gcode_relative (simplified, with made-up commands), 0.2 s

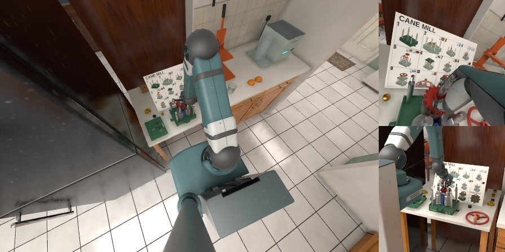R 559 12 162, 14 28 -95, 91 -41 1, 14, tips 13 26 124, 15 65 125, 7 45 62. Base. Camera -2 151 929, 41 -15 -90, -35 -94 0

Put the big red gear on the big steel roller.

G91 G1 X-0.3 Y-0.4 Z-3.8 A0.0 B0.0 C0.0 S0.0
